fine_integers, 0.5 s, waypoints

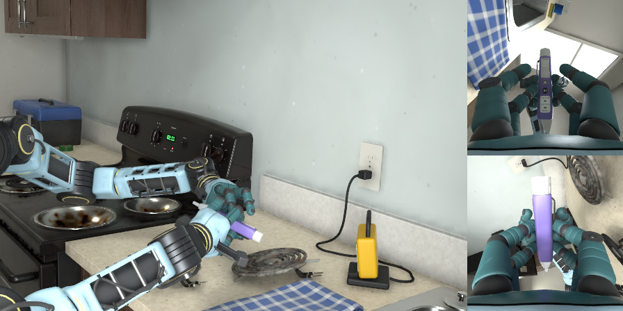R 519 254 172, 22 97 -4, -36 4 -93, 16, tips 19 -17 130, 19 15 130, -19 17 130, -19 -16 130. L 533 275 169, 50 -85 -18, 33 -1 95, 38, tips 19 27 131, 19 -27 131, -19 -17 134, -19 17 134. Camera 688 -821 514, -15 97 -19, 99 16 4
51947,25369,17241,-15445,4720,1125,1641,1886,-1730,13042,1857,1530,13045,-1857,1655,13032,-1857,-1581,13042,53297,27504,16854,16176,6903,1812,3783,1893,2719,13149,1857,-2685,13137,-1857,-1747,13373,-1857,1730,13423

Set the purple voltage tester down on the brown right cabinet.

51866,25458,17267,-15448,4729,1154,2789,1884,-2259,13058,1857,2072,13099,-1857,2133,13055,-1857,-2109,13059,53358,27427,16840,16167,6907,1843,3785,1893,2723,13145,1857,-2758,13135,-1857,-140,12810,-1857,482,13059
